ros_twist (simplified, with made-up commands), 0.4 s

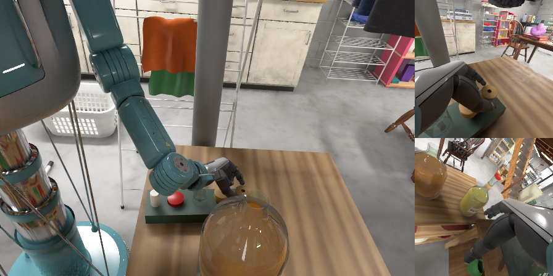R 385 -140 335, 0 0 -100, 100 0 0, 96, tips 15 -12 123, 21 106 124, 4 106 125. L 476 340 72, 61 35 -71, 50 -87 0, 29, tips 15 -17 125, 15 -77 126, 6 -44 75. Base. Camera 682 -91 622, -46 61 -64, 76 65 7

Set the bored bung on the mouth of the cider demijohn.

right_twist: {linear: {x: 0.000, y: 0.000, z: 0.000}, angular: {x: 0.00, y: 0.00, z: 0.00}}
right_gripper: {position: 0.096}
right_thumb: {thumb_x: 0.000, thumb_y: 0.000, thumb_z: 0.000}
right_index: {index_x: 0.000, index_y: 0.000, index_z: 0.000}
right_middle: {middle_x: 0.000, middle_y: 0.000, middle_z: 0.000}
left_twist: {linear: {x: 0.009, y: 0.005, z: -0.010}, angular: {x: 0.00, y: 0.00, z: 0.00}}
left_gripper: {position: 0.026}
left_thumb: {thumb_x: 0.001, thumb_y: -0.010, thumb_z: 0.000}
left_index: {index_x: 0.000, index_y: 0.008, index_z: 0.000}
left_middle: {middle_x: 0.000, middle_y: 0.000, middle_z: 0.000}
cmd_vel: {linear: {x: 0.000, y: 0.000}, angular: {z: 0.000}}
